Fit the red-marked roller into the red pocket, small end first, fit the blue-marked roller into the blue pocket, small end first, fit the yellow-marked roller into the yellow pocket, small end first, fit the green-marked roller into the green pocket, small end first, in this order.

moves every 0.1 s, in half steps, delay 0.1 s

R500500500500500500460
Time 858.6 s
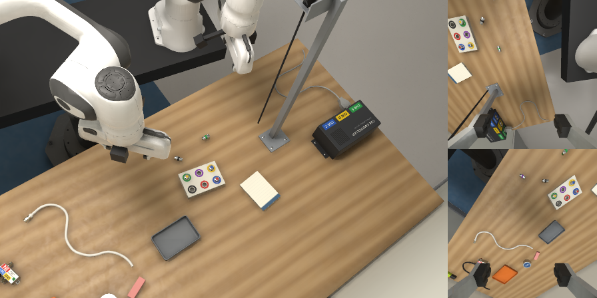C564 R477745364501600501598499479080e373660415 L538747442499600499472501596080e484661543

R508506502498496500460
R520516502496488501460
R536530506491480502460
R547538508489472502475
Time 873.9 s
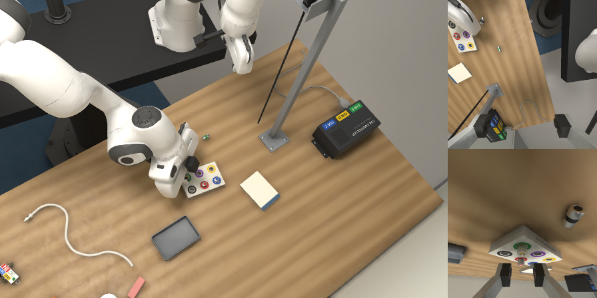C564 R516806375541590487531500595027e406696396 L538747442499600499472501596080e484661543

R500512500
R500522500
R500524500
R500516500
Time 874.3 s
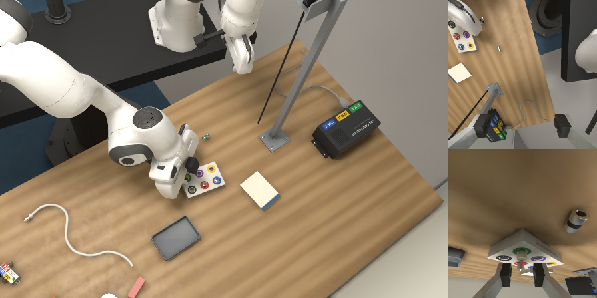C564 R516809376540591487531500595027e407699396 L538747442499600499472501596080e484661543

hold
R500504502
hold
hold
R500500500500500500481
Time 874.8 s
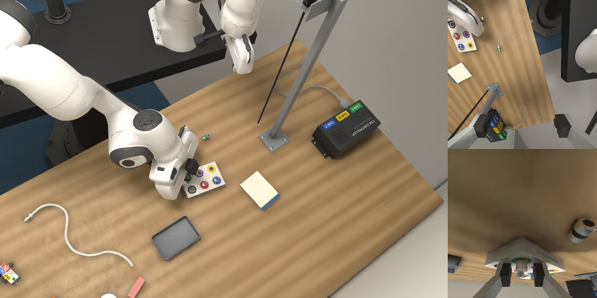C564 R516811376541590487531500595027e408699397 L538747442499600499472501596080e484661543

hold
hold
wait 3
R498500500500500500495
hold
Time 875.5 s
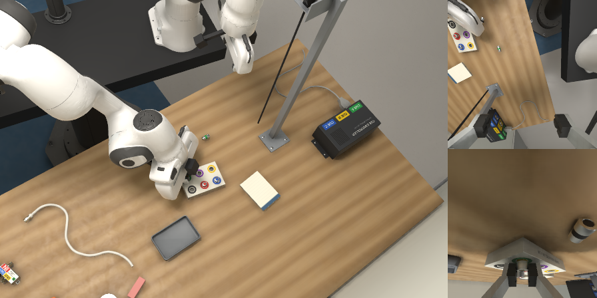C564 R516811376541590487531500595013e408699397 L538747442499600499472501596080e484661543

R500500498
hold
R500500500
hold
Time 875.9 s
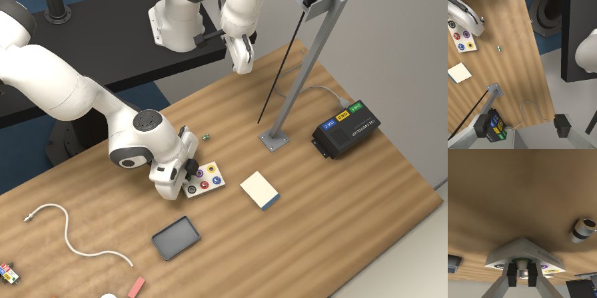C564 R516811375541590487531500595013e408699396 L538747442499600499472501596080e484661543

R500492500
R500480500
R502464500
R509456504
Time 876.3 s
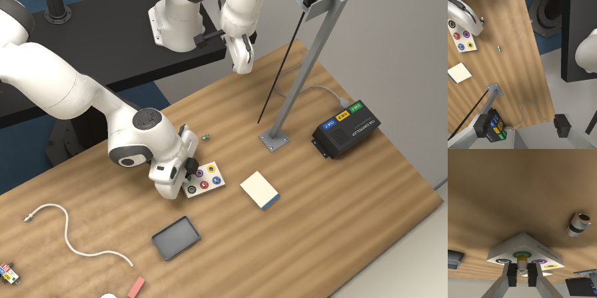C564 R516807376541590487531500595013e406697397 L538747442499600499472501596080e484661543

R533462516500498500500
R558476527500494502500
R569496532500492502500
R567508529500492498500 L500500500
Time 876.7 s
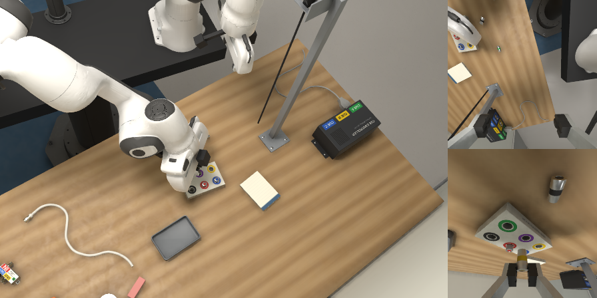C564 R527801380540591488527501596013e408700398 L538747442499600499472501596080e484661543

R548522523
R528526512500498498500
R511518505
hold
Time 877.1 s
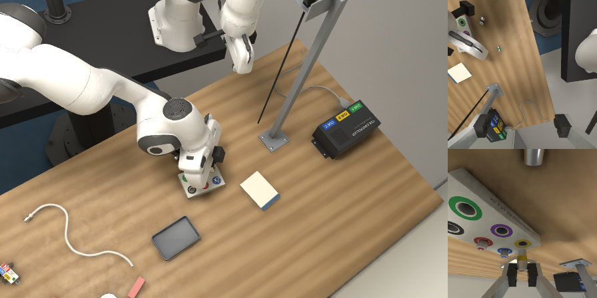C564 R534806384541591490524500597013e413708399 L538747442499600499472501596080e484661543

hold
R500500500
R500502500
R500504500
R500508500
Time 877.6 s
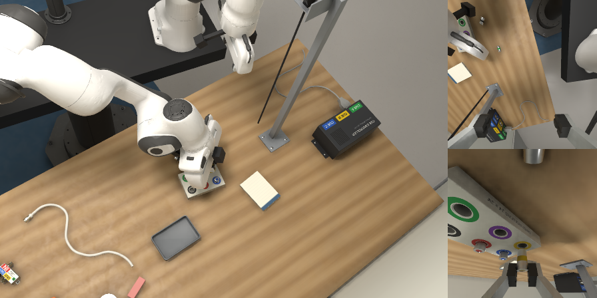C564 R534806384541591490525500597013e413708399 L538747442499600499472501596080e484661543

R500510500
R500512502
R500512502
R500512500
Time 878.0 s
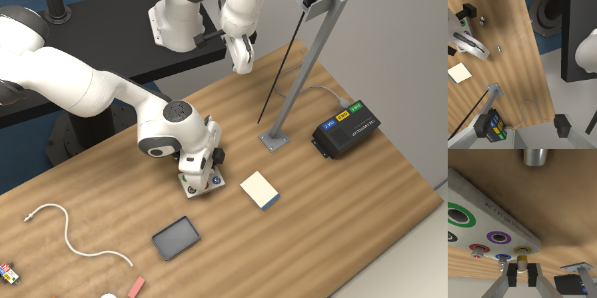C564 R534808384541591490525500597013e413710399 L538747442499600499472501596080e484661543

R500510500
R500510500
R500510500498500500500
hold
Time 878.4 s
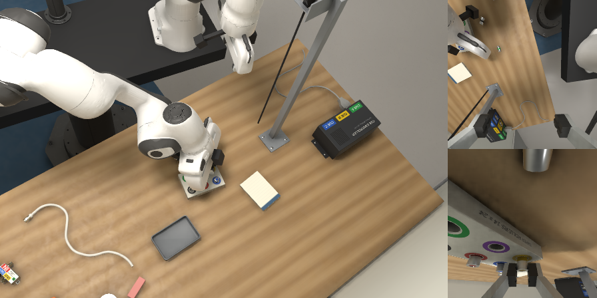C564 R534810384541591490525500597013e414711400 L538747442499600499472501596080e484661543

hold
hold
R500502500500500500514
hold
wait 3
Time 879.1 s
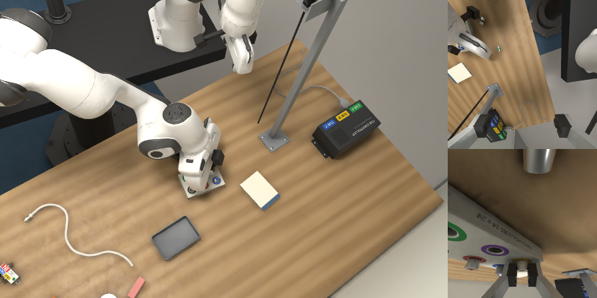C564 R534811384541590489525500597019e414711400 L538747442499600499472501596080e484661543

hold
R500500500
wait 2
R498478500 L496520489504500499460
R490454498 L493542476506502499460
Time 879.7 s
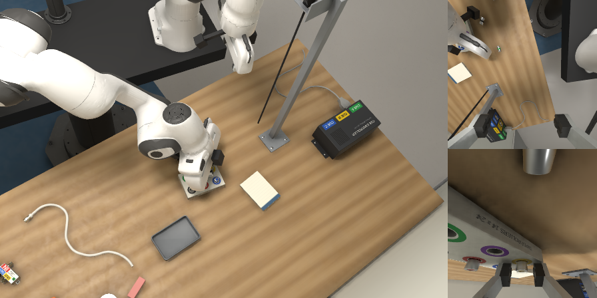C564 R534810384541591489525501597027e414710400 L538748441500600500472500596080e485660541

R469440485 L490564463506506499460
R442444475 L489570459507512497500
R426448463502500502500 L490548469504532499468
R419456460 L496516489500556502500
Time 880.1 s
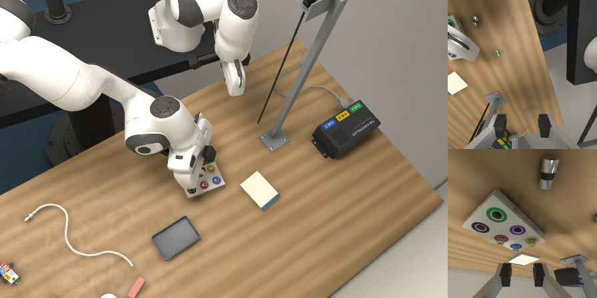C564 R523797379541590489525501597027e405695397 L536761433500600506484494599027e493654527

R416460463502498502500 L500498500497576503500
R413464458 L500500500501590504500
R411468456501500504500 L500500500501596504500
R411468458 L500500500501598504500
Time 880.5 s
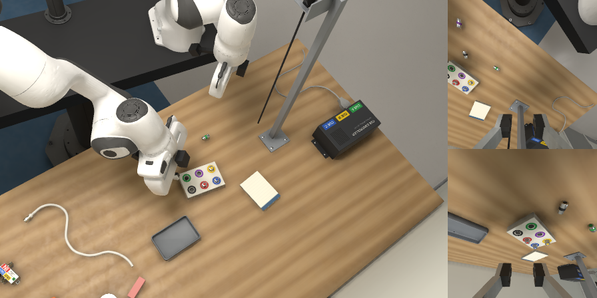C564 R504789370540591489524501597027e392681393 L536761433501600505549495587027e497654528

R411470458 L500500500501598506500
R409472457502500502500e428460482 L500500500501596506500
R411474458e428464484 L502500500499596504500
R411474456502500502500e430466493 L500500500499594504500
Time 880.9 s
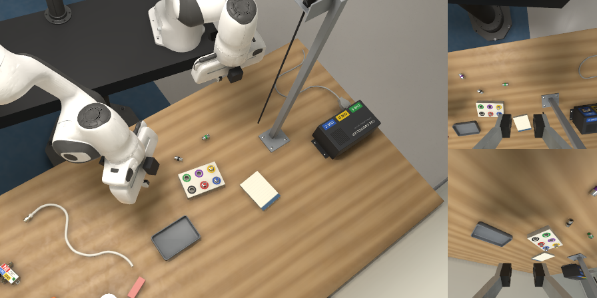C564 R484783361540591489524501597027e377672391 L536761433501600505596498528027e502654530

R411474458e431468499 L500500500501580504500
R409476455503500503500e430470503 L499506496500564502500
R408476455e431472507 L493536478498548502500
R409476457502500502500e432474512 L489568459496534501500
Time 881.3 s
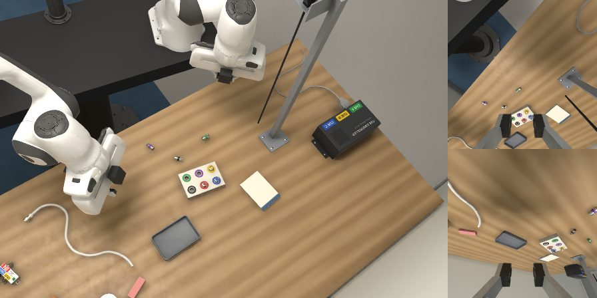C564 R464777351539592490524500597027e362665392 L535764431501600504597500476027e507653528

R409478455502500502500e433478514 L488574454491528502500
R411476458e435480516 L489560465487530505500
R415476459502500502500e438484519 L492546472484530507500
R421480460e445486519 L493540474484530509500
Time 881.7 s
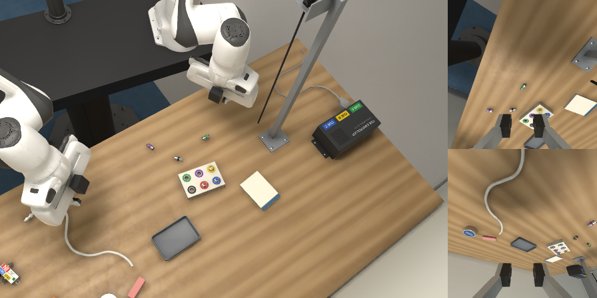C564 R445772342537592490524500597027e348660396 L533778423497600497588501453027e511652510

R437484470502500502500e456492515 L493534478484530509500
R456488478 L494532480484530509500
R476492487 L494534482485528511500
L496536483485528511500
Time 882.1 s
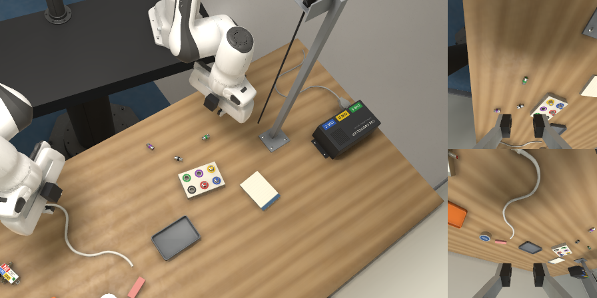C564 R434769337537593491524500597027e341659398 L532785418487598487575501433027e512653499

L496540483488526510500
R500500500 L495544485492526510500
L493554486492526510500
L495570487492522510500
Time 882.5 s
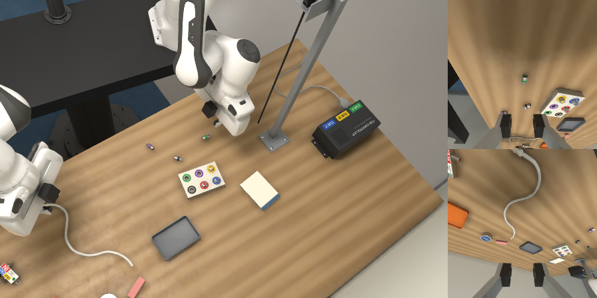C564 R434769337536593491524500597027e341659398 L531795415477596483559500419027e506657482

L496574489494516509500
L499560494497510505500
L500536500
L498516500
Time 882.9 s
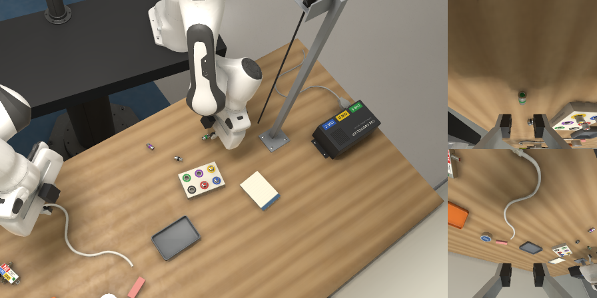C564 R434769337536593491524500597027e341659398 L530809413471594483551500414027e504665467

hold
hold
hold
hold
L500508500e492506490
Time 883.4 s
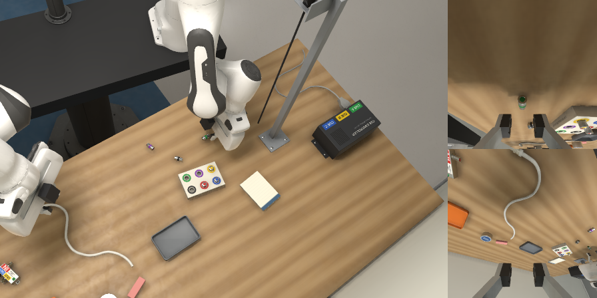C564 R434769337536593491524500597027e341659398 L530809413471594483552500415027e503665466

L500518500
L500524500
L500522502
L500518502
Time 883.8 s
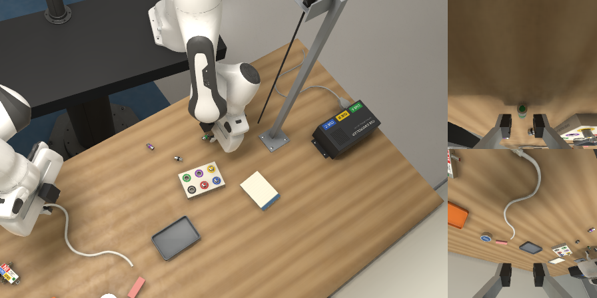C564 R434769337536593491524500597027e341659398 L530813413471594483552500414027e502668462

L500514500
hold
hold
hold
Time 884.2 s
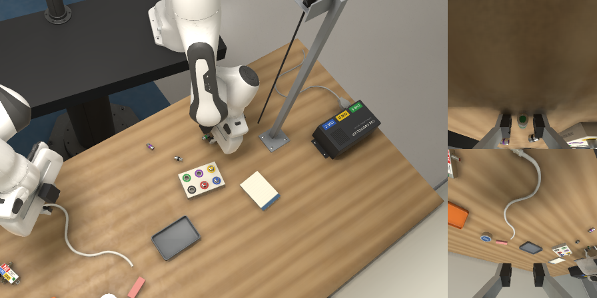C564 R434769337536593491524500597027e341659398 L530815413471594483552500415027e502669460

L500500500500500500482
hold
hold
hold
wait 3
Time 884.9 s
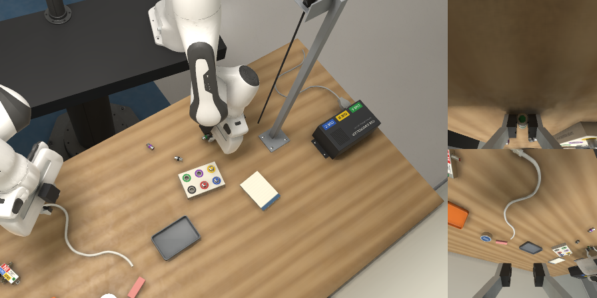C564 R434769337536593491524500597027e341659398 L530815413471594483552500415013e502669460

hold
L500500500500500500495
L500500500500500500504
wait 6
L500476498
L499452496503500497500
L495442487509502486500
L491446476516504475500
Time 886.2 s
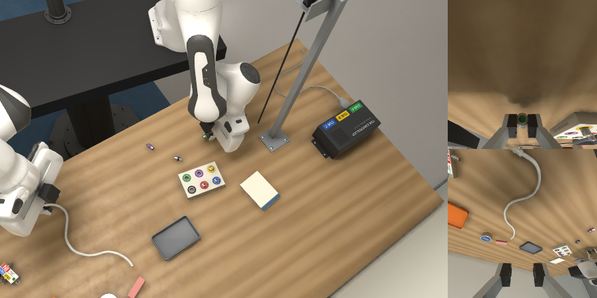C564 R434769337536593491524500597027e341659398 L530809413473595484552501415013e502664468

L486458468518506467500
L487472466516506465500
L485482464516506465500e443508500
L487486466518506467500e430516493
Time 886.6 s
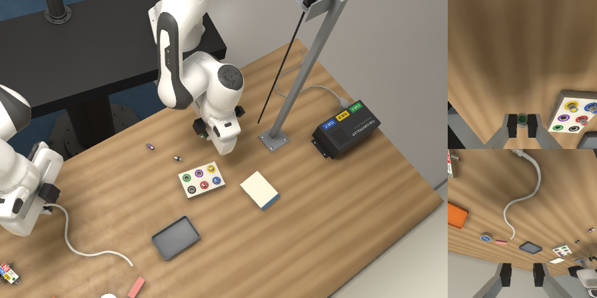C564 R434769337536593491524500597027e341659398 L527800406495600498549501413013e493663471

L486490468518506467500
L488494469516504465500
L487494466516504465500
L487494466516506465500
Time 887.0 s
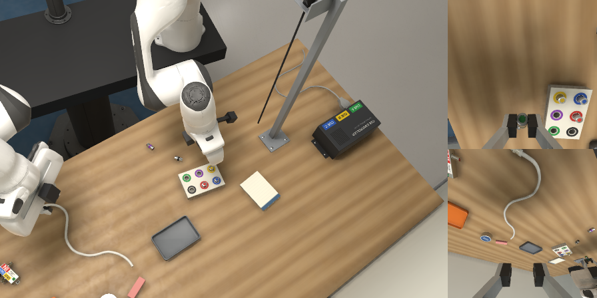C564 R434769337536593491524500597027e341659398 L524798399521597511546500411013e476669468

L487496466516506465500
L487498466516506465500
L487500466516506465500e429564486
L488500469516504467500e436568486
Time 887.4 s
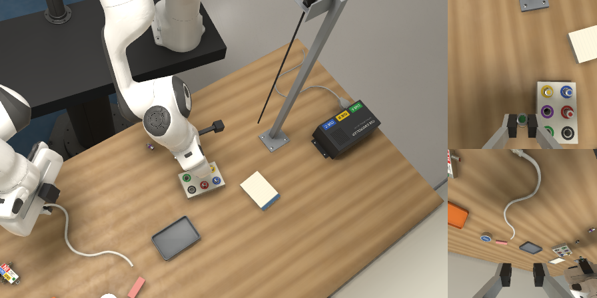C564 R434769337536593491524500597027e341659398 L522797391546586522543500410013e460681465

L486502468516504467500
L487504466516506465500
L487506466514506464500
L486510468514504466500
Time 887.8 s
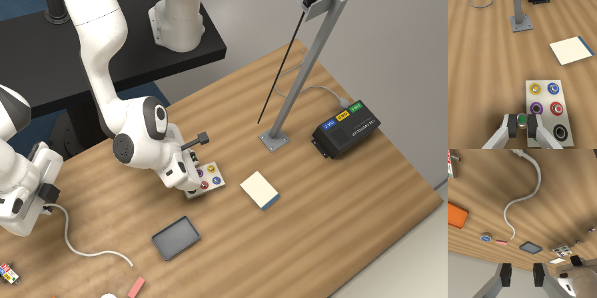C564 R434769337536593491524500597027e341659398 L519798384567568529539500408013e450697461

L488514469513504468500
L488520471513504470500
L490528479509504477500
L494532489505504485500e490554490
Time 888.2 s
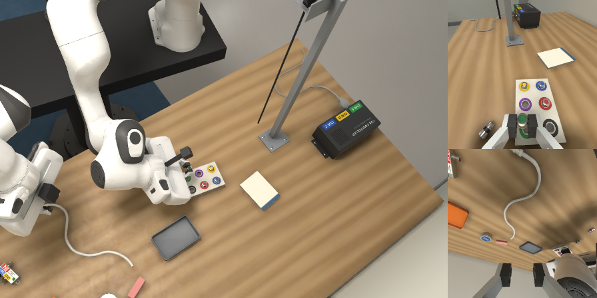C564 R434769337536593491524500597027e341659398 L516801377582547533537500407013e446713457

L501520494e495532495
L500508498
hold
hold
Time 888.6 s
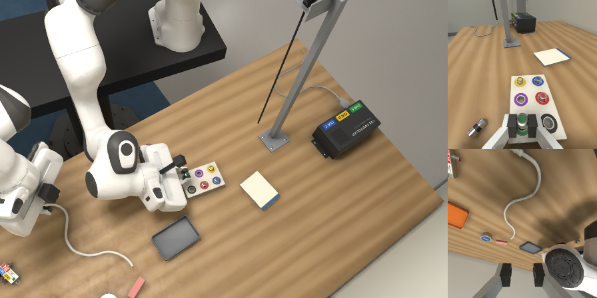C564 R434769337536593491524500597027e341659398 L516805376584543532536500407013e445717456

L500502500
L500506500
L500510500
L500512502
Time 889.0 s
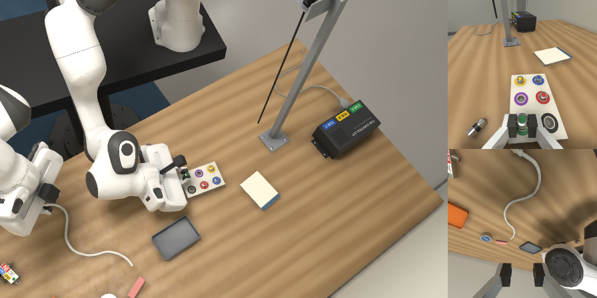C564 R434769337536593491524500597027e341659398 L516806376584543532536500407013e446717456

L500512500
L500512500
L500510500
L500510500
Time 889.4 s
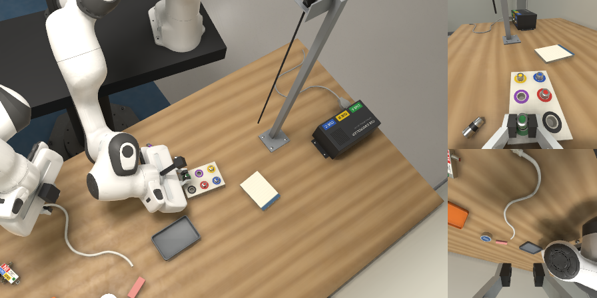C564 R434769337536593491524500597027e341659398 L516809376584543532536500407013e446719455

hold
L500502500
hold
hold
L500500500500498498514
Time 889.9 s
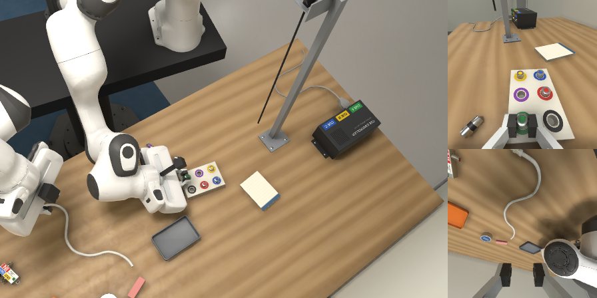C564 R434769337536593491524500597027e341659398 L516810376584543532536500407013e446719455

hold
L500500500500500500500
hold
hold
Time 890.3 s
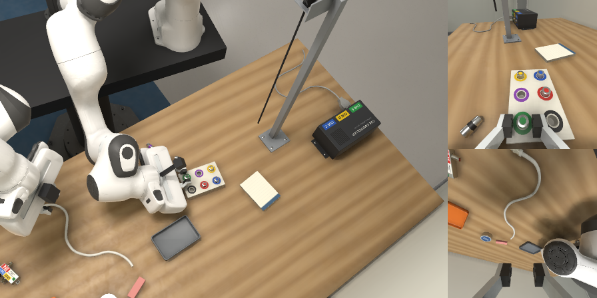C564 R434769337536593491524500597027e341659398 L516810376584543533536500407027e446719455

hold
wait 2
L500480500
L499456504500500502500
L497432514495500511500e494436529
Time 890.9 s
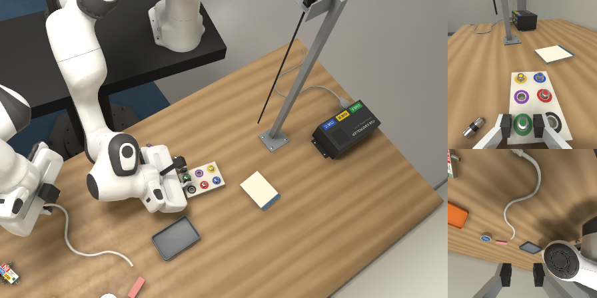C564 R434769337536593491524500597027e341659398 L516805377584543533536500407027e446716456

L496422528492500519500
L495420540490500526500
L496428546489500530500
L496438548489498530500e530394560
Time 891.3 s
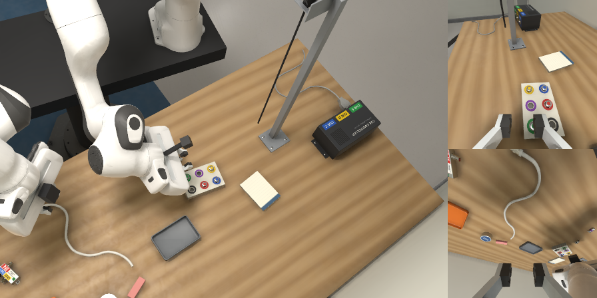C564 R434769337536593491524500597027e341659398 L515788385574561528536500407027e448693467

L494446546490498528500e534408559
L496458536491500523500
L498470526494500517500
L497486514
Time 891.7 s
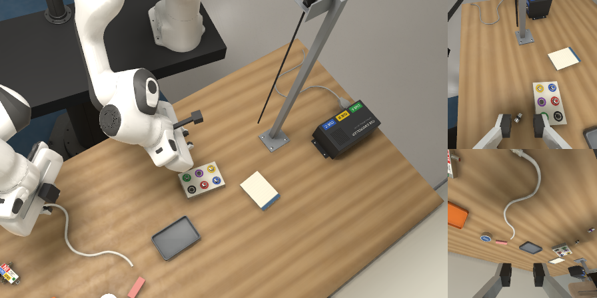C564 R434769337536593491524500597027e341659398 L514779393562575523536500407027e456676478

L499496504500498502500
hold
hold
hold
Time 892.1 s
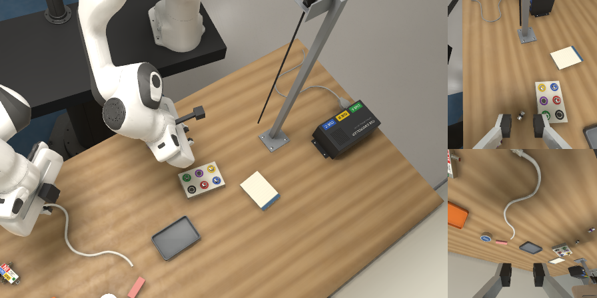C564 R434769337536593491524500597027e341659398 L514778394561576524537500407027e456675479

hold
hold
hold
hold
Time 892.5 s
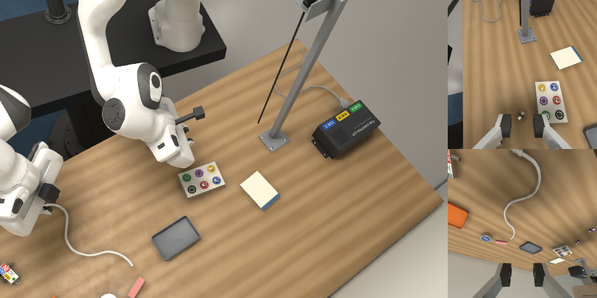C564 R434769337536593491524500597027e341659398 L514778393561576524537500407027e456675479

hold
hold
hold
hold
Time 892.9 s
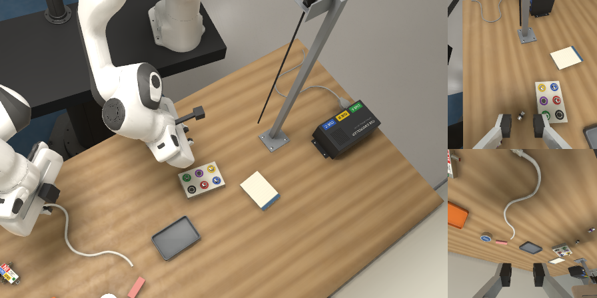C564 R434769337536593491524500597027e341659398 L514778393561576524537500407027e456675479

done
